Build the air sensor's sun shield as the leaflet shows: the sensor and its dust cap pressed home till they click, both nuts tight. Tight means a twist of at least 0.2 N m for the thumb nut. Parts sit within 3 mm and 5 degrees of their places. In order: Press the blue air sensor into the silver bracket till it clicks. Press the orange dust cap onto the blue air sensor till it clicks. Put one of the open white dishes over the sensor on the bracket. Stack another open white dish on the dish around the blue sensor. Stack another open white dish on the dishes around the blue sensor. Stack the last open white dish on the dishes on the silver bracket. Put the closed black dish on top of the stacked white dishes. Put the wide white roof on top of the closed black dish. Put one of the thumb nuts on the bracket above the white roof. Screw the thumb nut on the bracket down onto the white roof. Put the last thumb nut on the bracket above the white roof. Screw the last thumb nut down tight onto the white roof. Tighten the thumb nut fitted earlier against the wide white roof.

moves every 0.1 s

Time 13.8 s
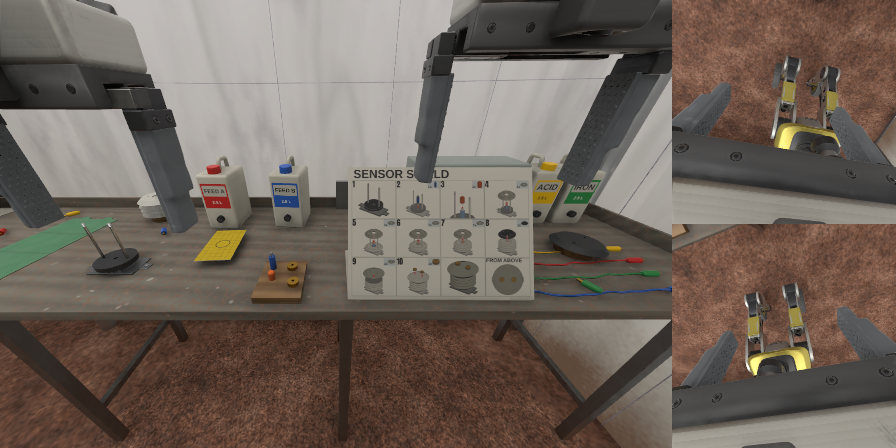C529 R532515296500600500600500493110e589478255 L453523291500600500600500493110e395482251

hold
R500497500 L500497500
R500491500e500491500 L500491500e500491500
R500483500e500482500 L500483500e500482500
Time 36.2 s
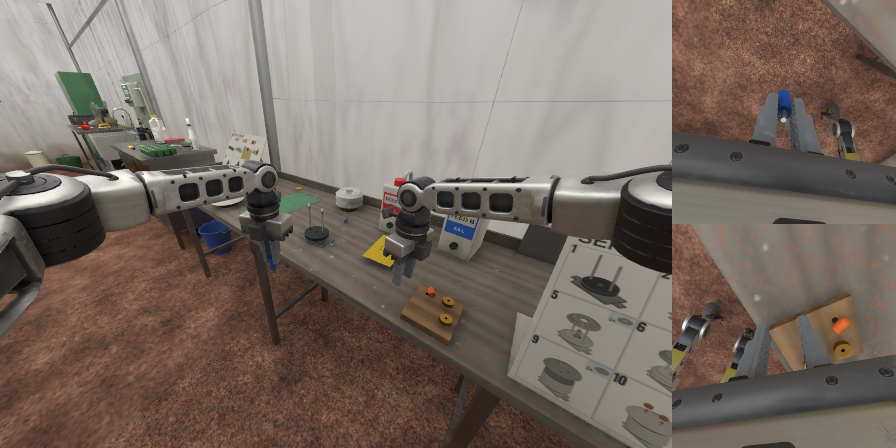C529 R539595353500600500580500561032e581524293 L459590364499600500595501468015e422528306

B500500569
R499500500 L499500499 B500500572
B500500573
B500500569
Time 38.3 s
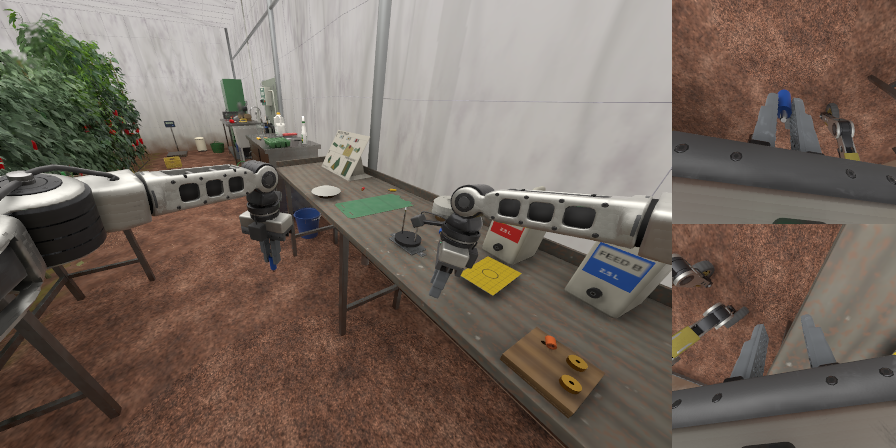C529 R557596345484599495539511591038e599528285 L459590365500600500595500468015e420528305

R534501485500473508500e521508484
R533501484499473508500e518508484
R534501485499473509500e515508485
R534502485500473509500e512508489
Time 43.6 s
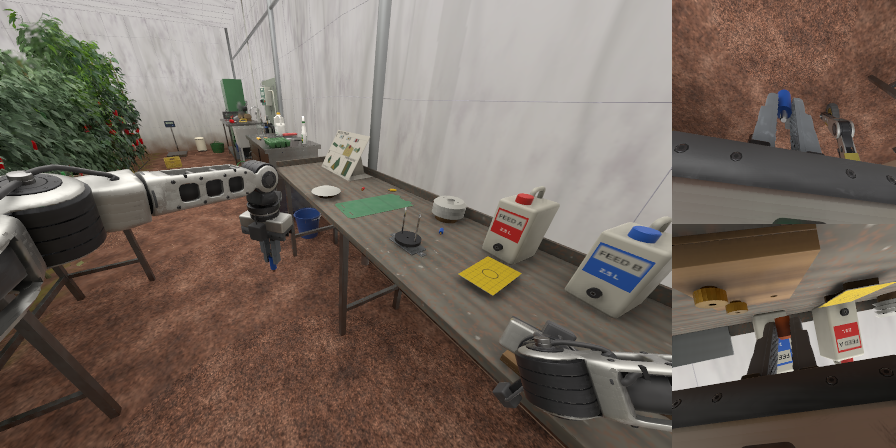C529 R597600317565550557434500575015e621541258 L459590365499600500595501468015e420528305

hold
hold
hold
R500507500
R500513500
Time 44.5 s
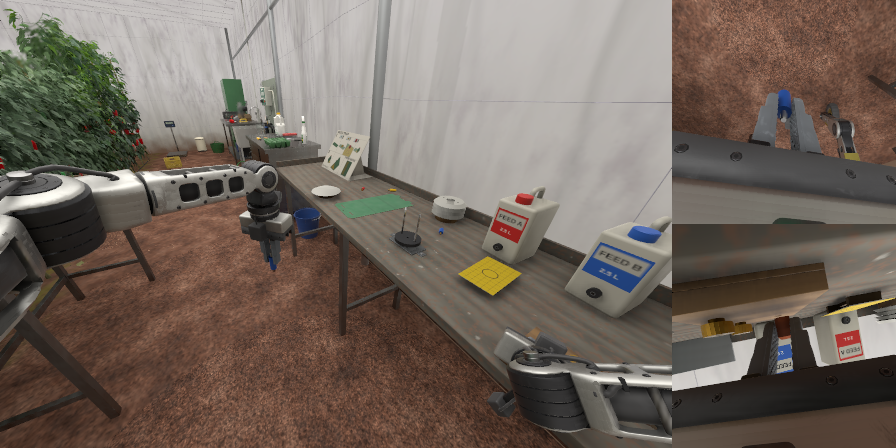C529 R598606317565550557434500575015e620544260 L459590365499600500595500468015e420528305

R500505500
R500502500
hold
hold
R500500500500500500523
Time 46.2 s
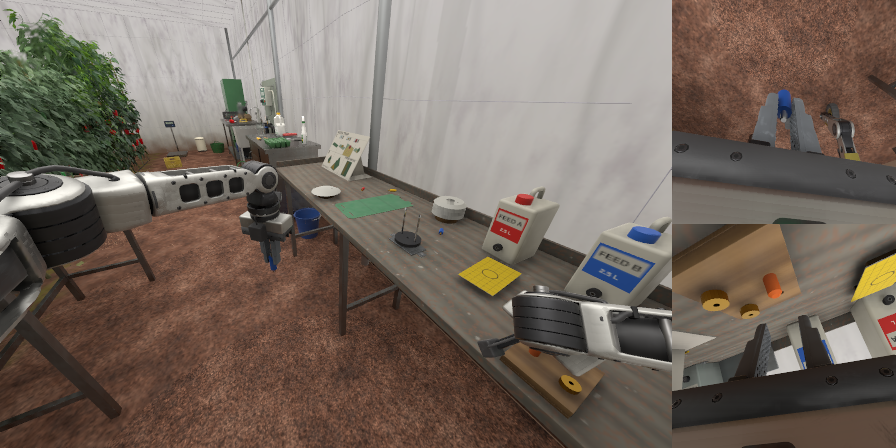C529 R599596316565568535468483593032e621539259 L459590365499600500595501468015e420528305

R500501499501521517500
R500501499501521517500
R501501499501521516500
R500500500501520516500
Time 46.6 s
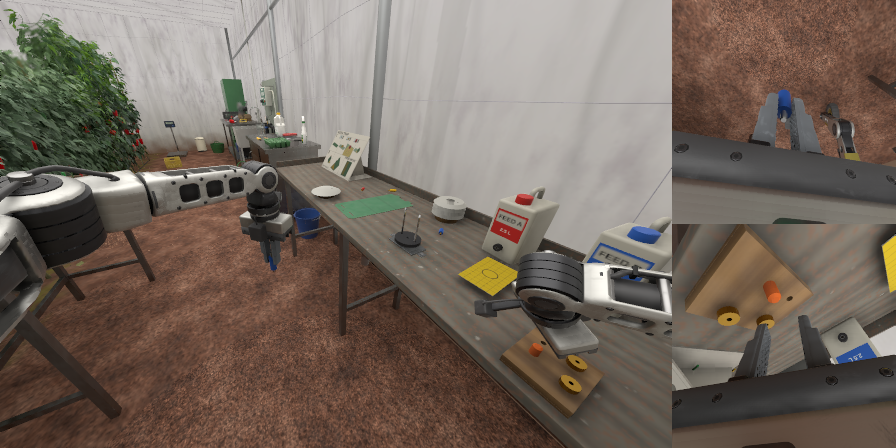C529 R599597316554582517503478597032e621539258 L459590365499600500595500468015e420528305

R499500500502520517500
R499500500502521517500
R500500500501521516500
R499500501501520516500
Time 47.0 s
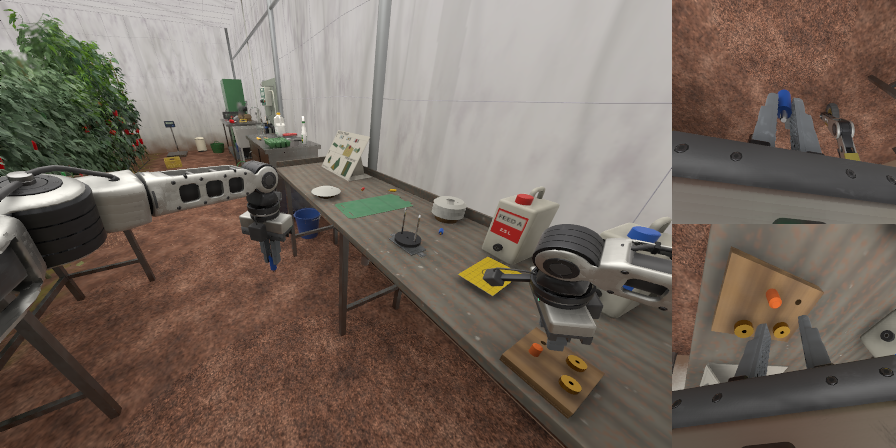C529 R599596316536593505538481590032e622539256 L459590365499600500595500468015e420528305

R498499501501520516500
R498499501502521516500e504497492
R498499501502521516500
R498498502501518515500
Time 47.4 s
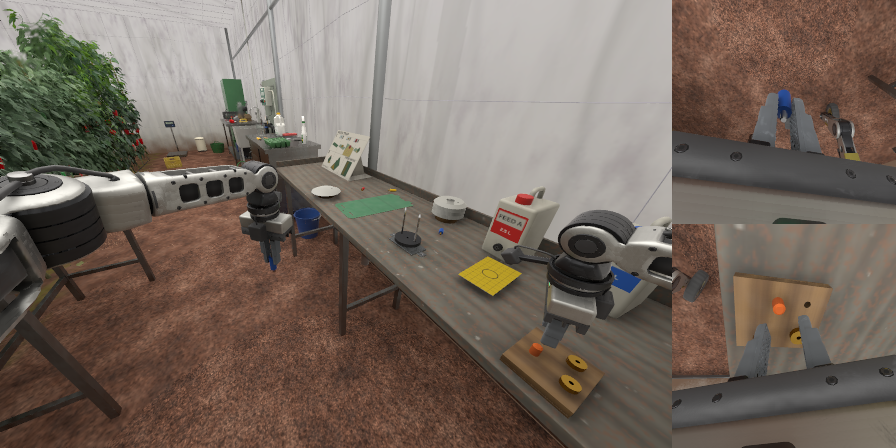C529 R598596317513599500567491573032e624538252 L459590365499600500595500468015e420528305

R499499501501514512500
R499499501501510508500
R500500500
hold
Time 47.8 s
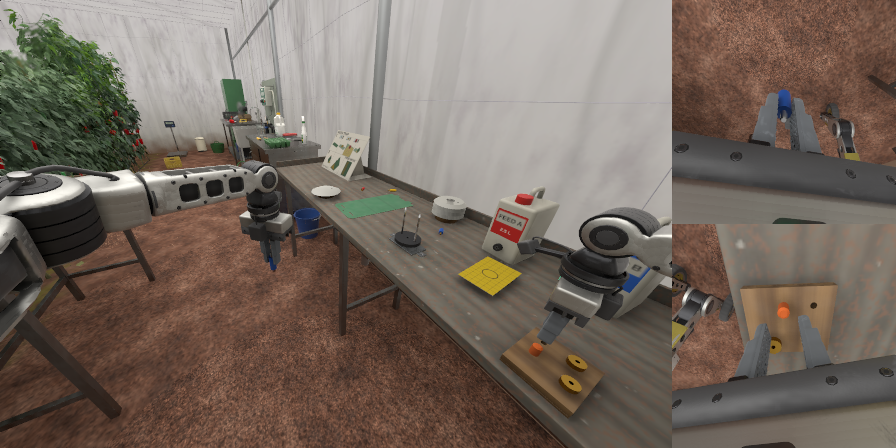C529 R597596317500600500578500562032e624538250 L459590365499600500595500468015e420528305

hold
hold
R500510500
R500521500
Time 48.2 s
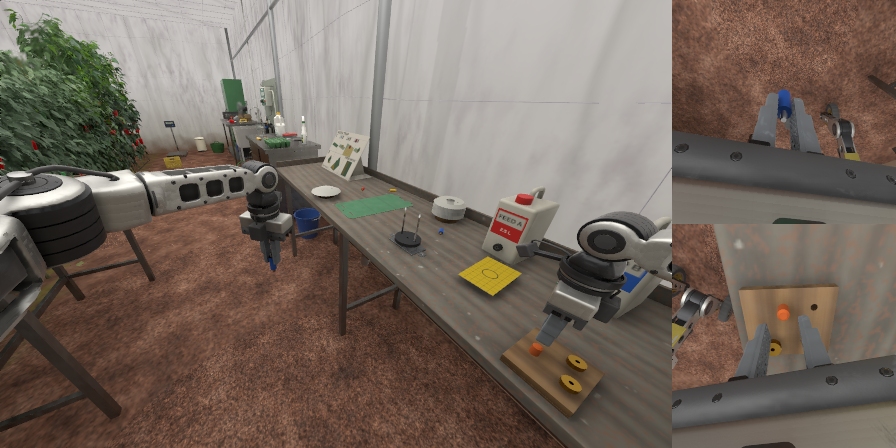C529 R597598317500600500578500562032e624539250 L459590365499600500595500468015e420528305

R500525500
R500522500
R500520500
R500517500
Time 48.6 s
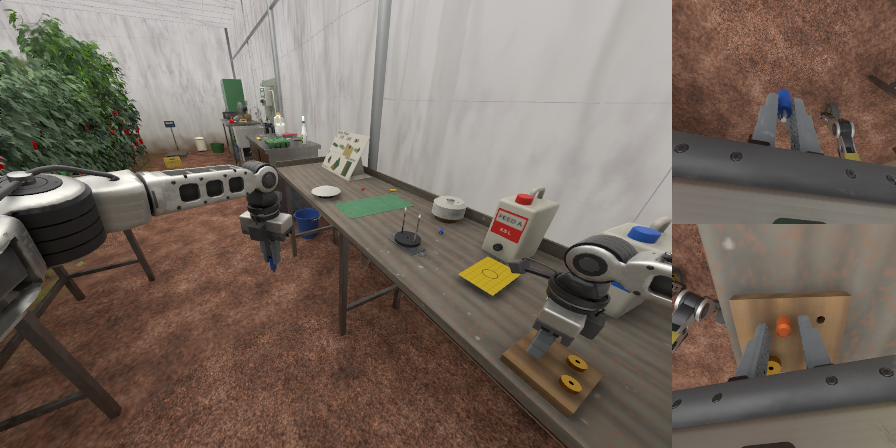C529 R597608317500600500578500562032e624541251 L459590365499600500595500468015e420528305

R500510500
hold
hold
R500500500500500500468
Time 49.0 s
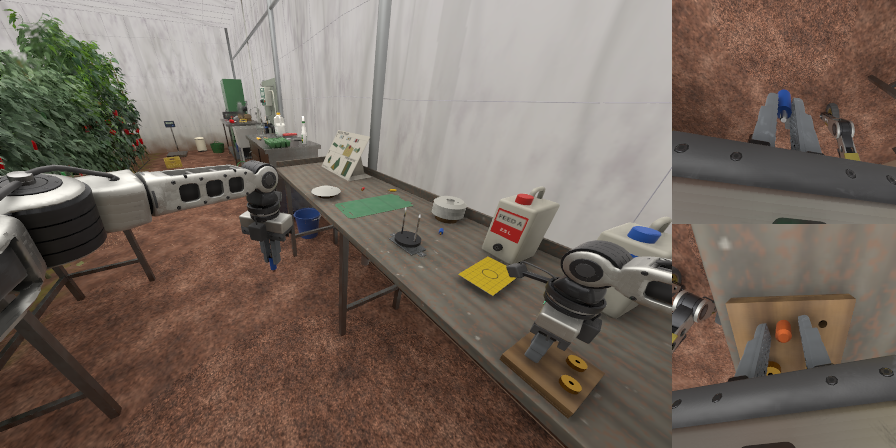C529 R597610317500600500578500562030e624542251 L459590365499600500595500468015e420528305

hold
hold
hold
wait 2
R500486500 L506496488500505500500
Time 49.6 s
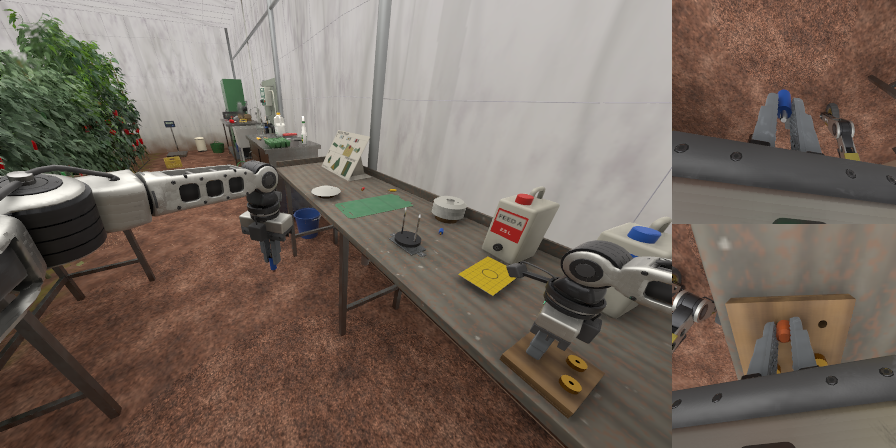C529 R597609317500600500578500562015e624542251 L459590364499600500594501467015e420528305

R498471500 L512491475500510500500
R491459499500499501500 L517486463500514500500
R482457497500497501500 L521484456499516500500
R469463496501494501500e498488506 L523483453499518500500e487486491
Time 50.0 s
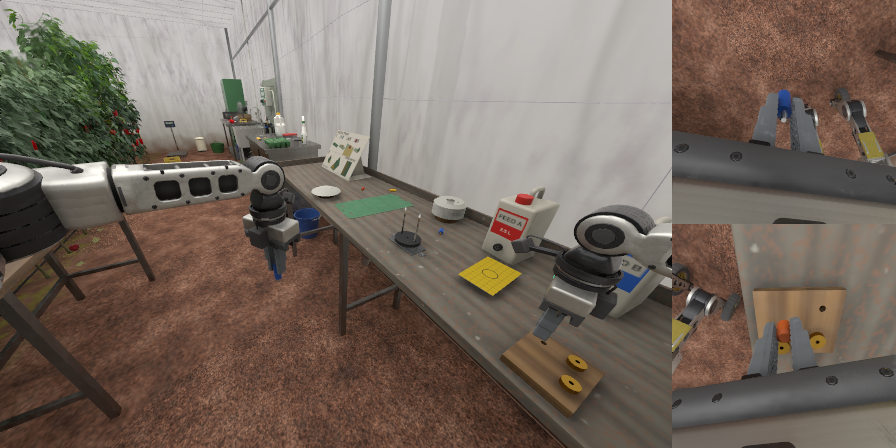C529 R592592316499600501576500565015e624539251 L467584348499600500585501447015e413525301

R457471494501493502500 L523483452499518500500e492486493
R451477493501492502500 L523483451499518500500e495486494
R450479493502491502500 L523483452499518500500
R449479493502491502500 L523482452499518500500
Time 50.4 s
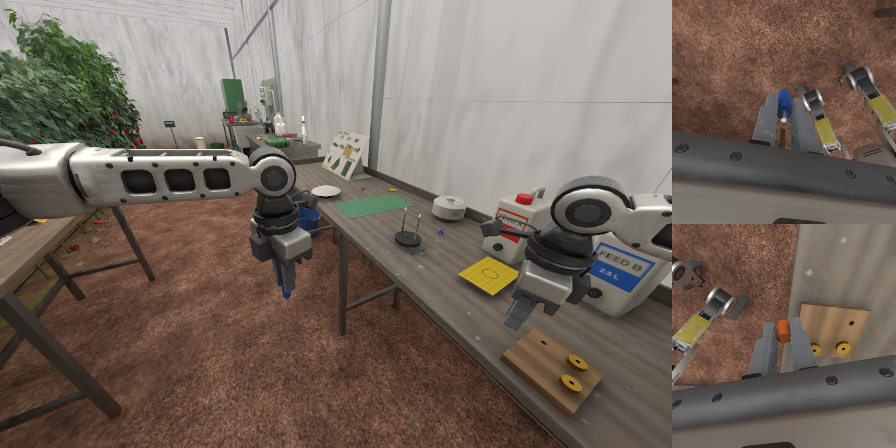C529 R571582314497600503567500574015e621535257 L476576327499600500568501427015e411518299

R449479492501492502500 L524482452499519500500
R451480493501492502500 L524483452499519500500
R455481494501492502500 L523484453499518500500e512486501
R464484495501494502500 L522484454499517499500e515485501
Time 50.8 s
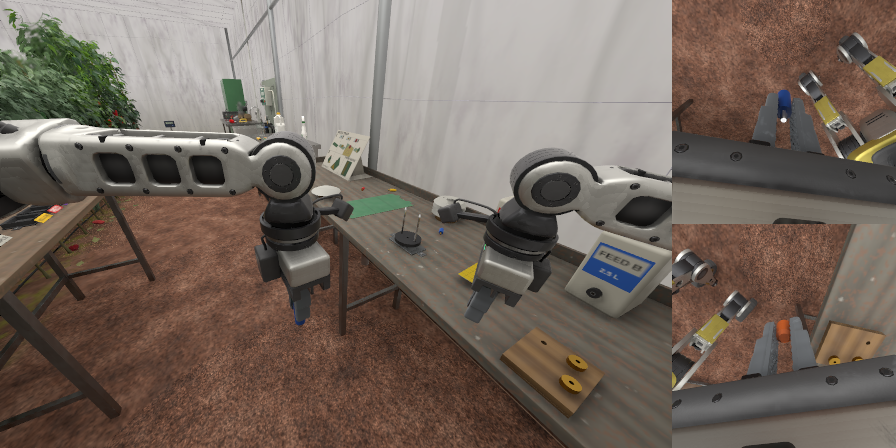C529 R551573311494600504558500581015e615532269 L486569307499600500545501411015e414513299

R474489496501496502500 L521484456499516499500e516486501
R487494498 L517487465499513500500
R496499500500499500500 L512491476500510500500
L507496488
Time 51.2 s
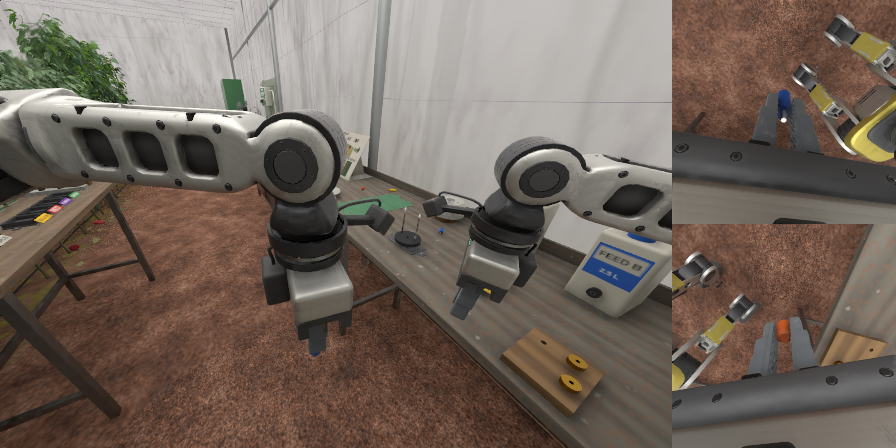C529 R546571310493600505556500583015e611530273 L493564293499600500529501404015e420508299

R500501500 L502499496
L500500500499500500500
hold
hold
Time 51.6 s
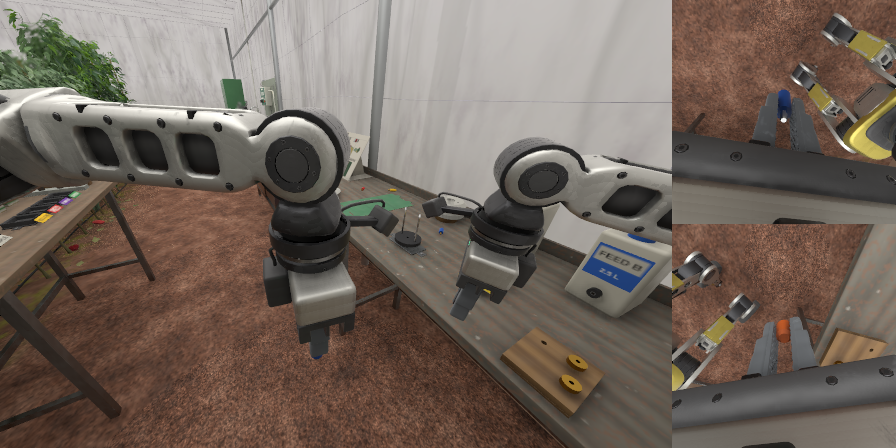C529 R546571310493600505556500583015e611530273 L493564293499600499529500404015e421508300

hold
B506500503
B517500509
B529500515
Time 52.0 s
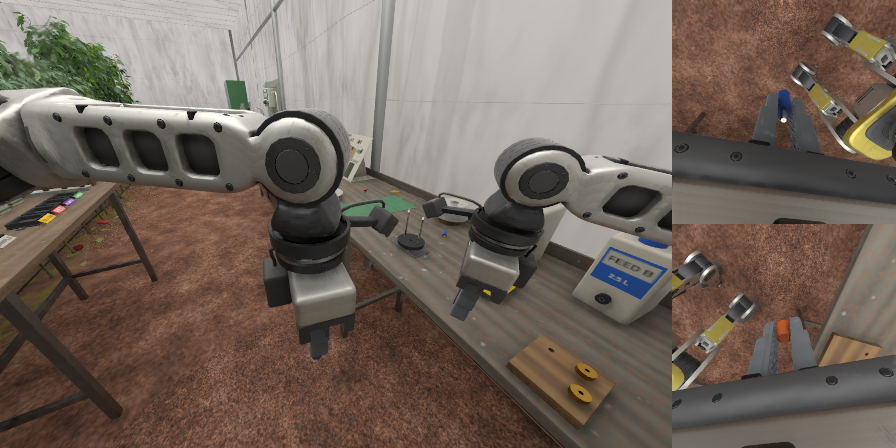C529 R546571310493600505556500583015e612530271 L493564293499600500529500404015e422508299

B540501521
B549501526
R499500501 B556502531
B562502534
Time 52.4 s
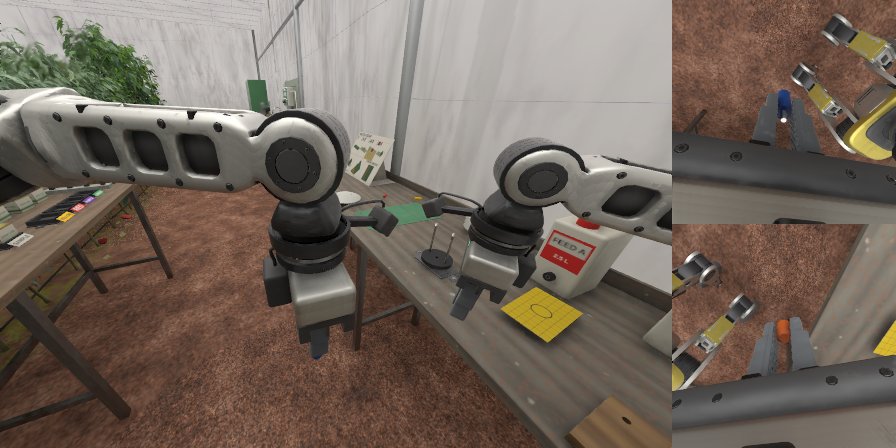C529 R546571310493600505556500583015e612530268 L493564293499600500529500404015e422508297

B565502535
L499500500 B566502536
B564502535
B561502533
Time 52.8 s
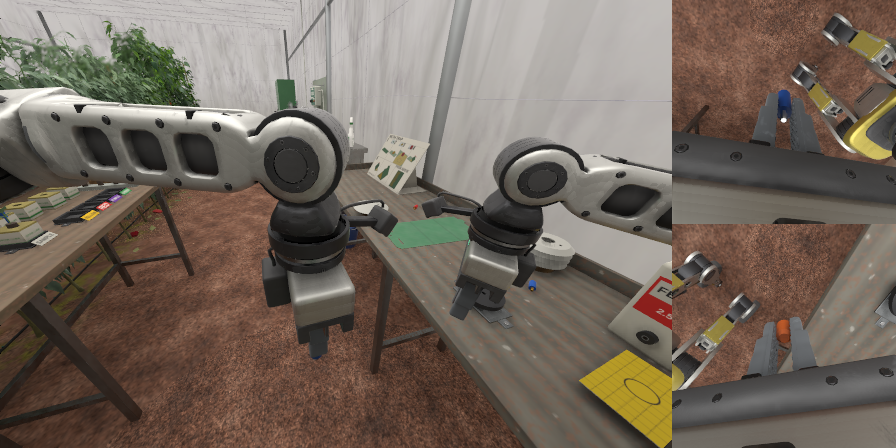C529 R546571310493600504556500583015e612530268 L493564293499600499529500404015e422508297

B555502530
B548501526
B538501521
B527501515
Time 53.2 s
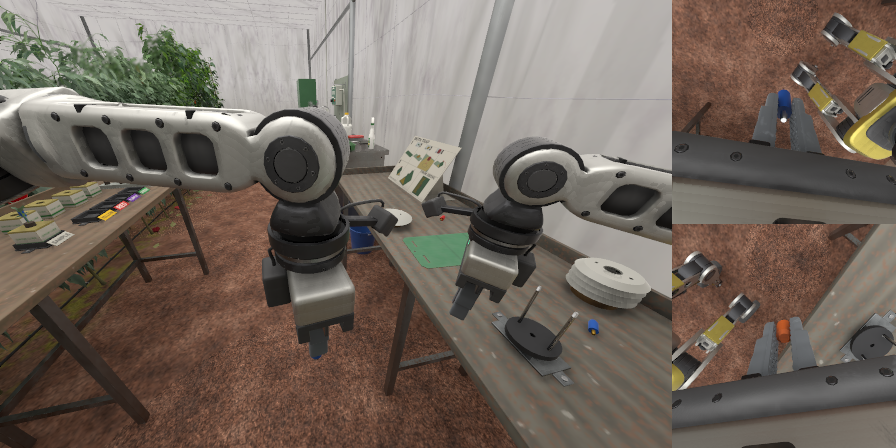C529 R546571310493600504556500583015e612530270 L493564293499600499529499404015e421508298

R501499498 B515500508
L501499499501500500500 B507500502
B511500496
R500500500 L500500500 B524500491
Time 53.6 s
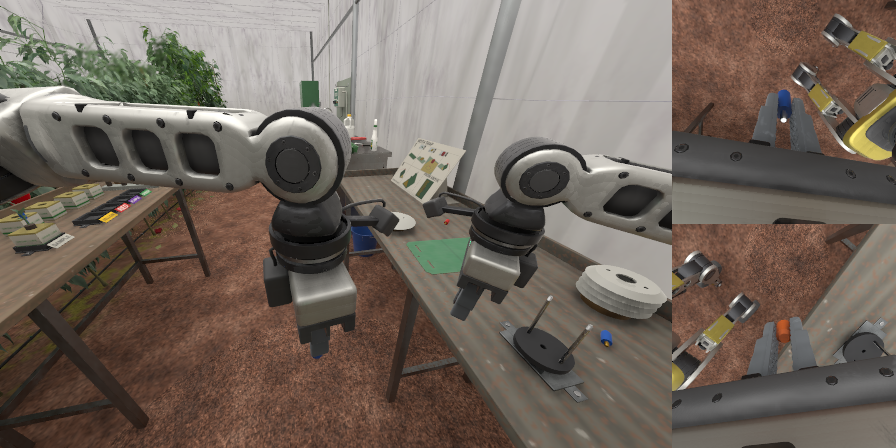C529 R546571310493600505556500583015e611530273 L493564293499600501529501404015e421508299

B539499486
B550499483
B558499480
B561499478
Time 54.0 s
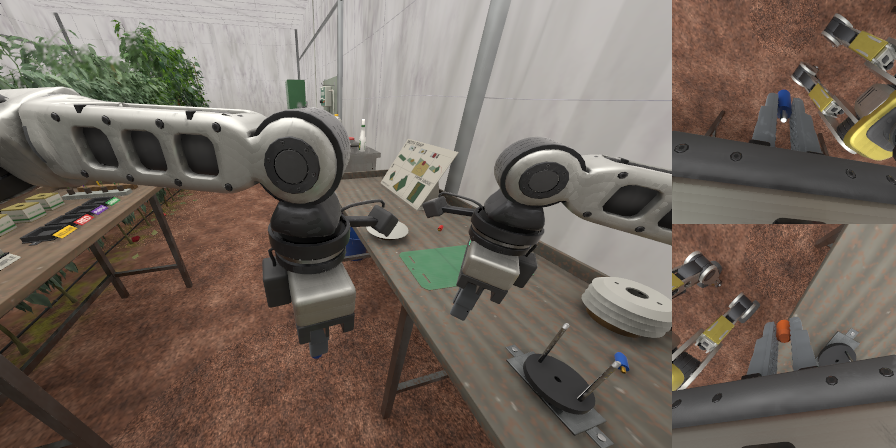C529 R546571310493600505556500583015e611530271 L493564293499600500529500404015e420508296

B561499478
L501500500 B556499480
B548499483
B537499487
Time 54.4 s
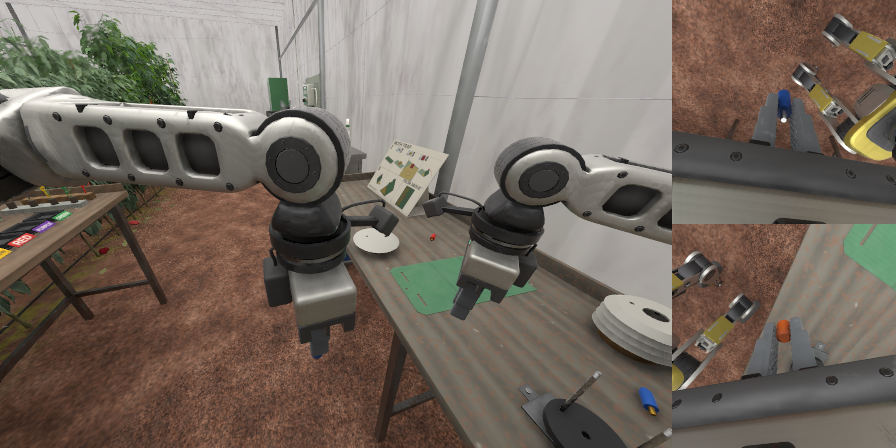C529 R546571310493600504556500583015e611530271 L493564293499600500529500404015e421508297

B524500491
hold
B502500495
B501500488
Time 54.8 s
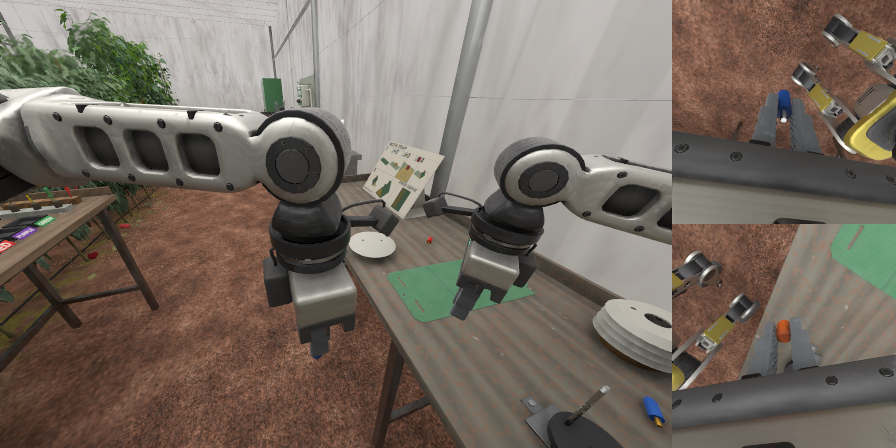C529 R546571310493600505556500583015e611530274 L493564293500600500529500404015e421508300

L500500500 B505500479
B508500470
L500500500 B510499461
R501500500 L501500500 B512499453
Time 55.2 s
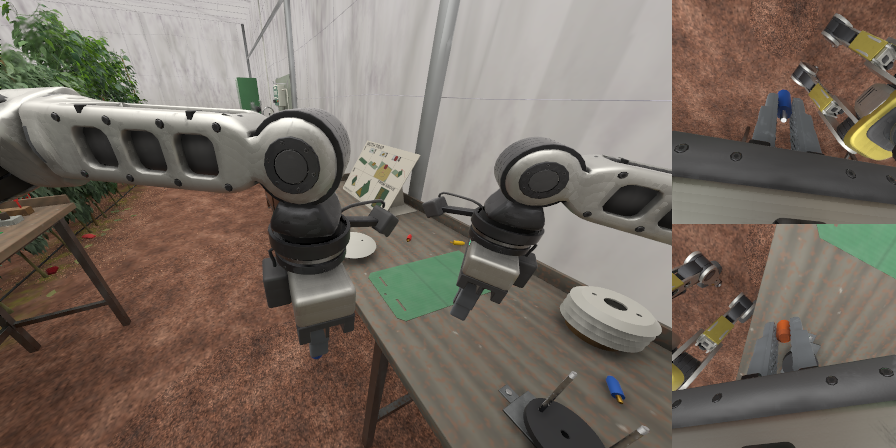C529 R546571310493600505556500583015e611530274 L493564293500600500529500404015e420508298

B513499446
R501500500 B515500440
B516499434
B517499429
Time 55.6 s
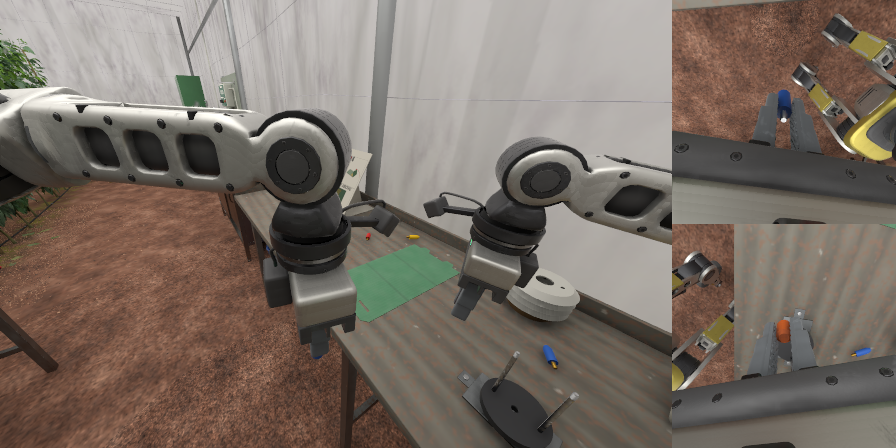C529 R546571310493600505556500583015e610530275 L493564293499600500529500404015e419508297

L501500500 B518499425
L501500500500501500500 B519499421
B520498419
B520498418
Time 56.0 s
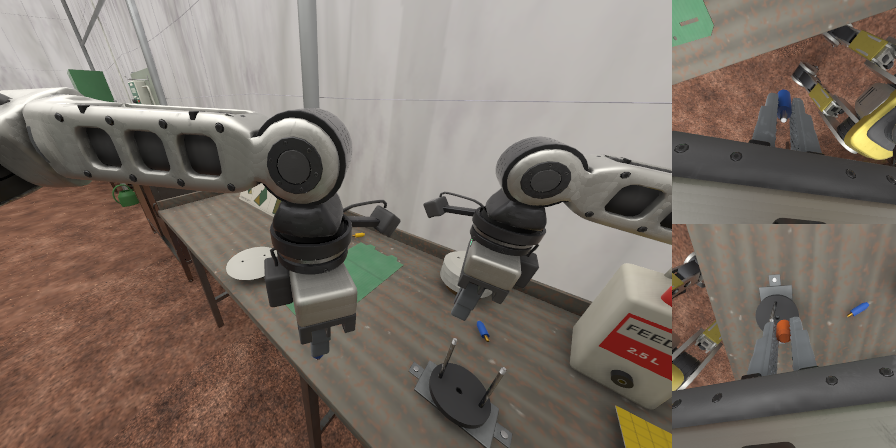C529 R546571310493600505556500583015e610530275 L493564293499600500528500404015e419508296

B520498417
B520499417
B519499419
B519499422
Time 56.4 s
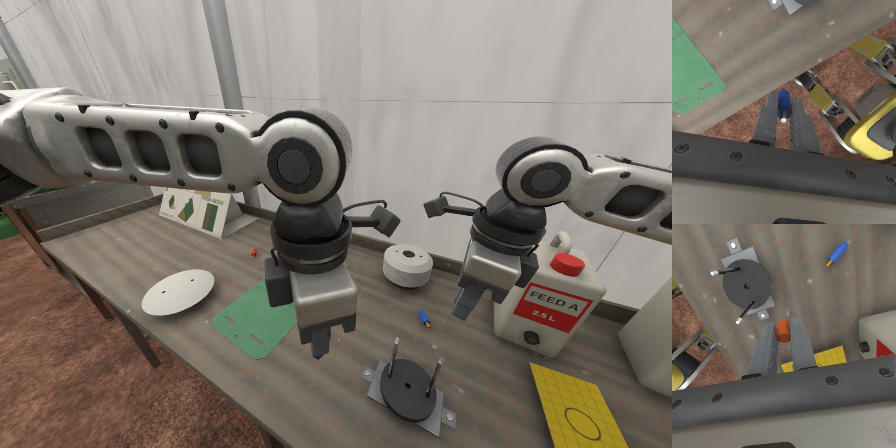C529 R546571310493600505556500583015e610530275 L493564293499600500528500404015e419508296

B518499426
B517499430
B515499435
B514499441
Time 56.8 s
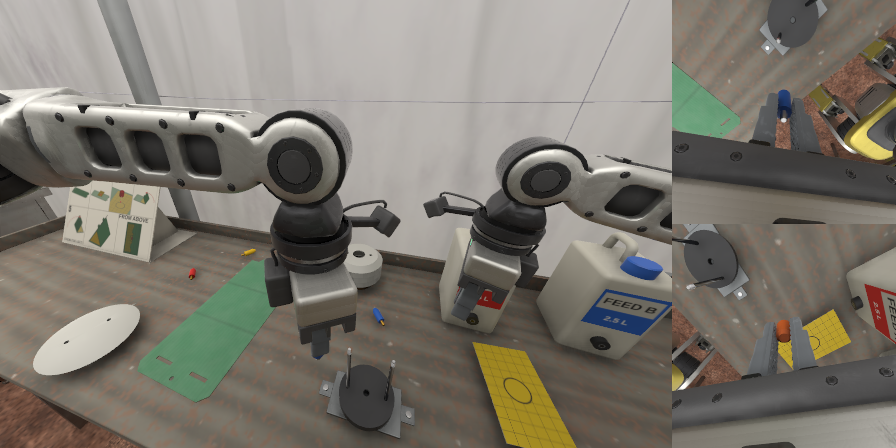C529 R546571310493600505556500583015e610530274 L493564293499600500528500404015e420508297

B513499448
B511499455
L499500500 B509500463
B507500471
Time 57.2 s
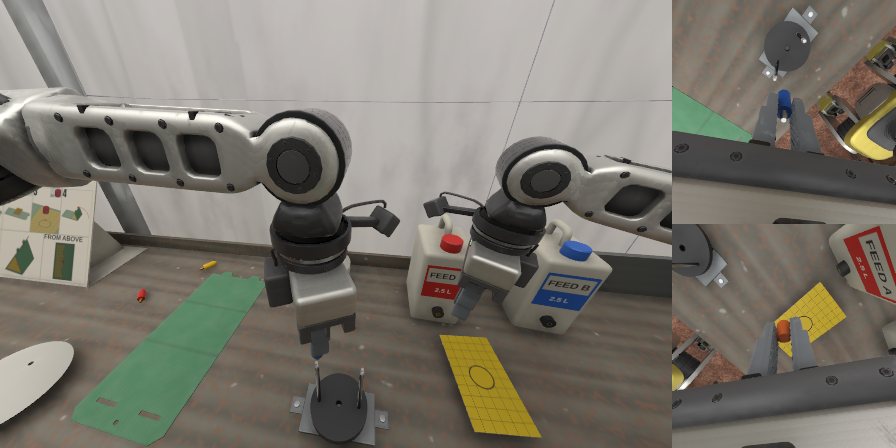C529 R546571310493600505556500583015e611530273 L493564293499600500528500404015e420508298

R499500500 B505500480
L500500500500499500500 B502500489
R499500500
L499499499
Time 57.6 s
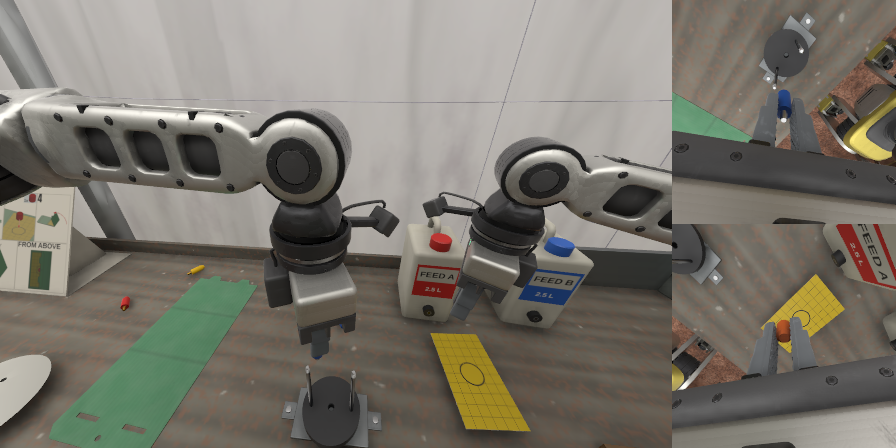C529 R546571310493600505556500583015e612530273 L493564293499600500529500404015e421508300

hold
hold
hold
L502511500500501500500
L504524501
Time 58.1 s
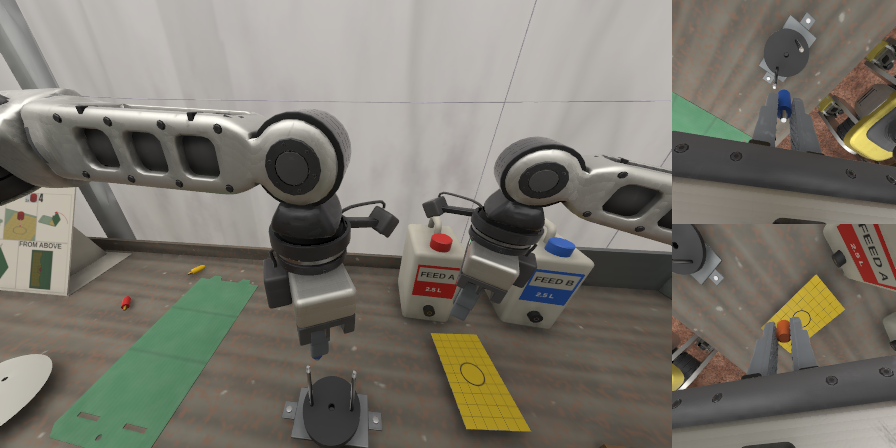C529 R546571310493600505556500583015e612530273 L493566293499600500528500404015e422509300

L506536502500502500500
L507542502
L506543502500502500500
L505539502500502500500e510517507
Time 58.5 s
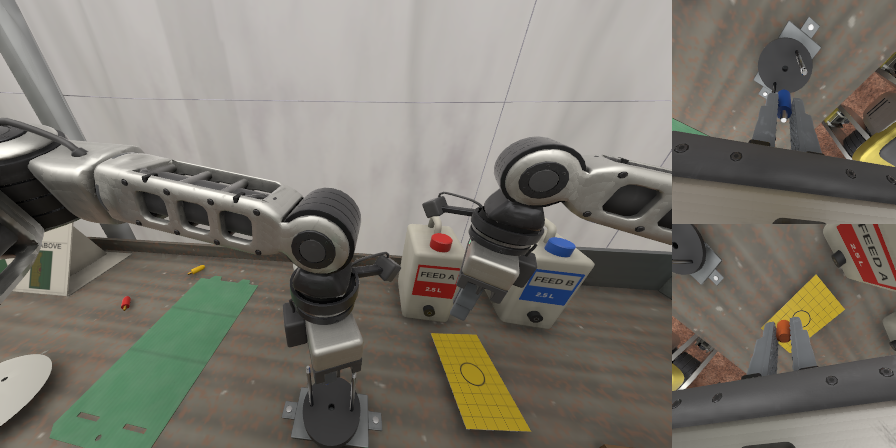C529 R546571310493600505556500583015e612530273 L496583294499600500526500403015e425518304

L504531501500502499500
L502522500
L500512500
hold
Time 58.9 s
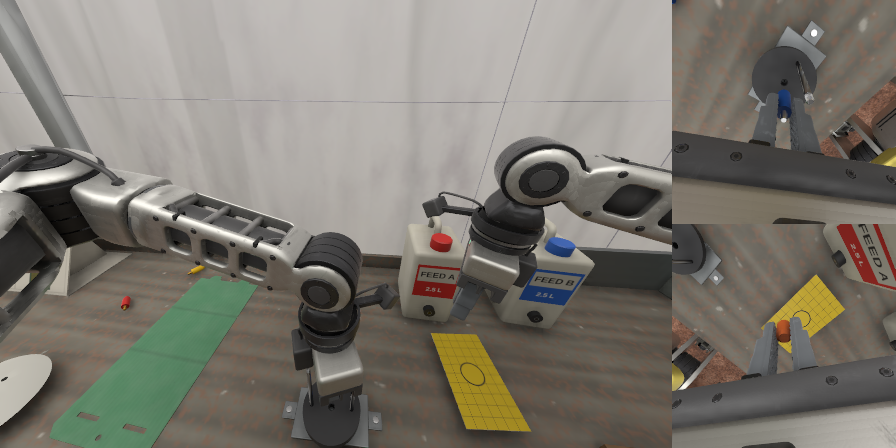C529 R546571310493600505556500583015e612530273 L497593294500600500524500403015e427522306

hold
hold
L501508500
L501516499
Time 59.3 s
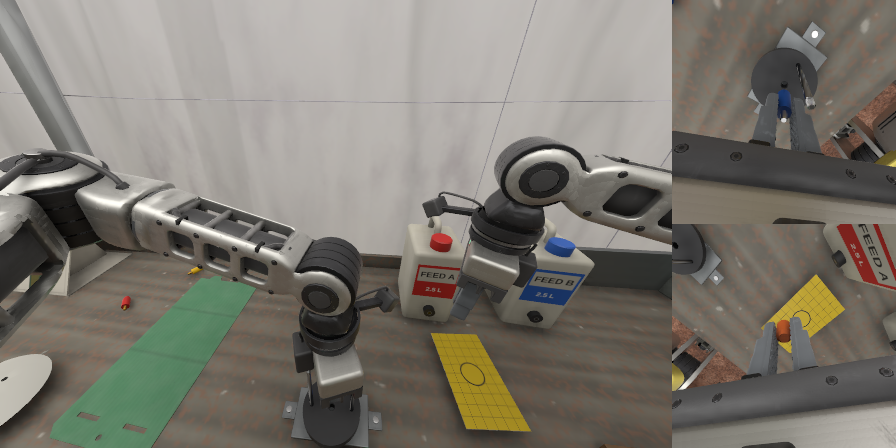C529 R546571310493600505556500583015e612530273 L497595294500600500524500403015e427523306

L500517499
L500513500
L500510500
L500508500
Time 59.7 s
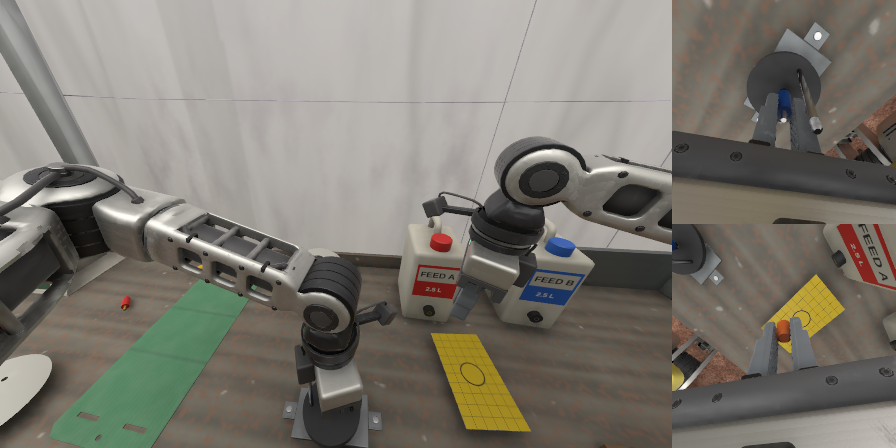C529 R546571310493600505556500583015e612530273 L497600294500600500524500403015e428527307

L500508500
L500508500
L500508500
L500511500
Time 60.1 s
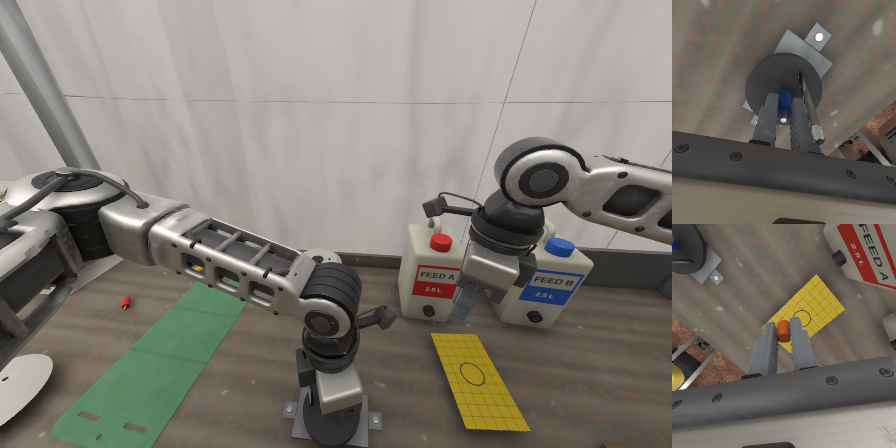C529 R546571310493600505556500583015e612530273 L497602294500600500524500403015e429528307

hold
hold
L499505500500500500517
L499499500
L500486500
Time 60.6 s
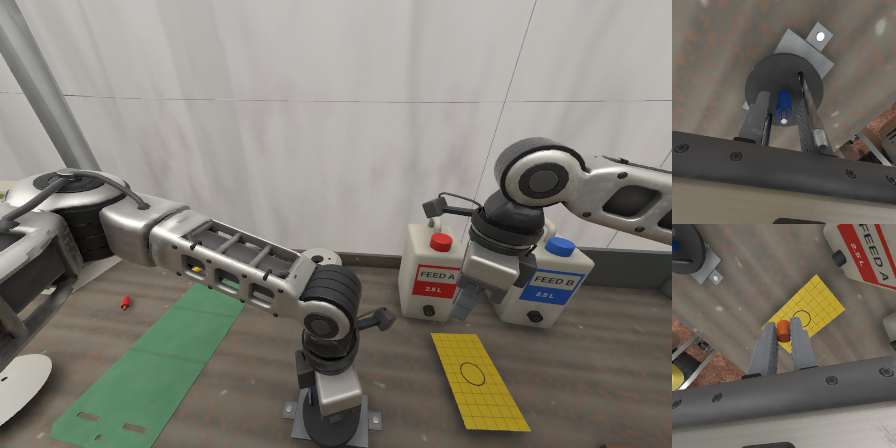C529 R546571310493600504556500583015e612530273 L497602294500600500524500403032e429528307

R498499499 L500471500e498480496
R489501496500502500500 L501460500
R477504493499504499500 L499453501
R465506489499506498500 L492452504500499500500
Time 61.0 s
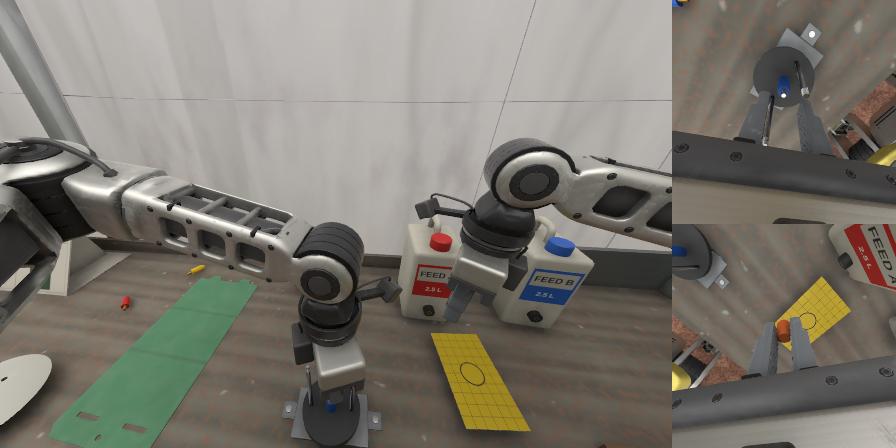C529 R541572309494600504558500581015e609529276 L497587294500600500524500403032e426519305

R457507486499508498500 L484457509500497499500
R454507484498508499500 L472472517500495498500
R454507484498508499500 L462487523501493498500
R453508485498509499500e458493525 L457495526501493498500e453504479
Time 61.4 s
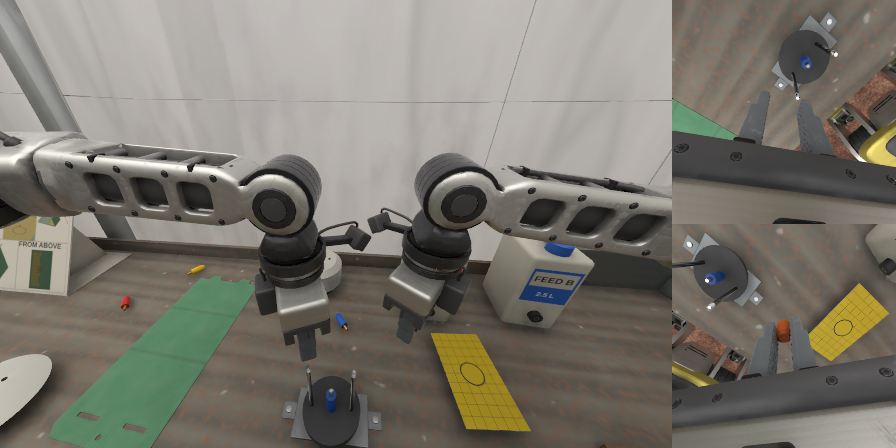C529 R522575302497600503567500574015e594528288 L486574301502600501531500405032e412515299

R453507485498509498500 L457497527501493497500
R454508484499508499500 L458497526501492497500
R458510486499508499500 L461498524501493498500
R468516489499506499500 L469499519501495499500
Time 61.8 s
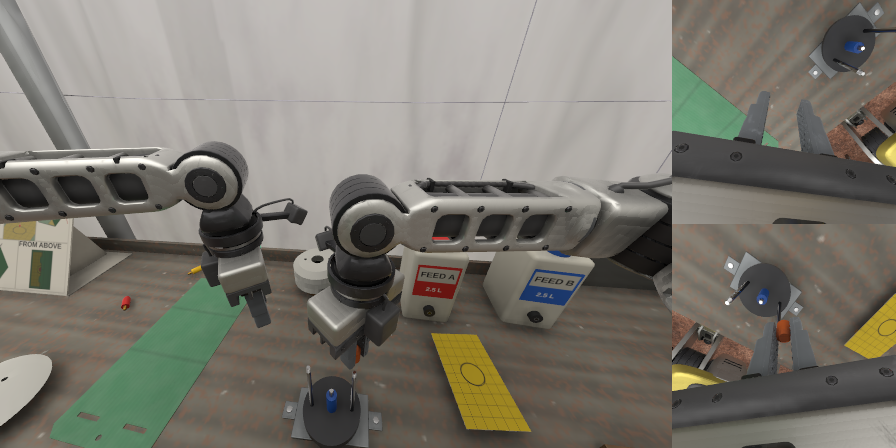C529 R503579296500600501576500565015e575527297 L468572312507600503541500409032e396519289

R479522493499504500500 L479499513501496499500
R490523497 L489499507
R498520499
R501512500
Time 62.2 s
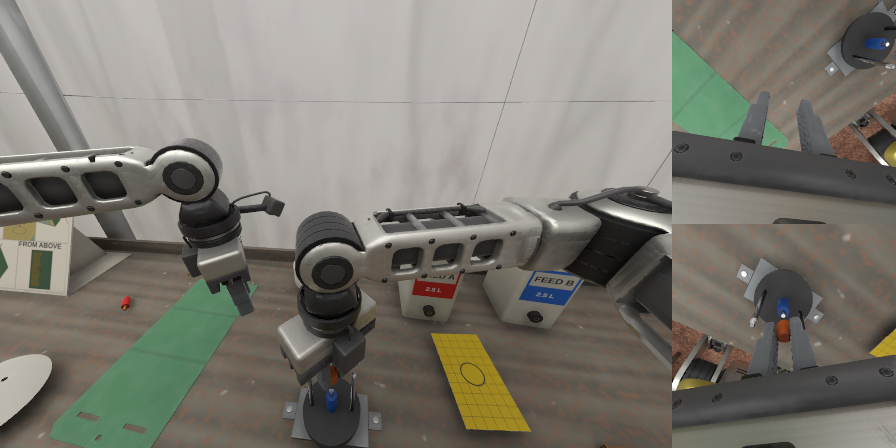C529 R497588294500600500579500562015e569531299 L462572315508600504544500410032e391521286

hold
hold
R500500499
R500501499
